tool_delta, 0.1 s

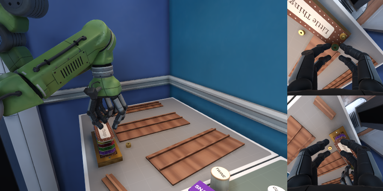R -121 246 497, 0 100 0, -99 0 15, 28, tips 18 -22 147, 18 22 147, -18 22 146, -18 -22 147. L -173 294 667, 0 100 0, -87 0 50, 22, tips 19 19 146, 18 -19 147, -18 -19 146, -18 18 146. Base. Camera 386, -2 31 95, 100 5 0

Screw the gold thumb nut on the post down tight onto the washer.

R500500500500500500499i500500500m500500500r500500500 L502509500500499437501t500500500i500500500m500500500r500500500
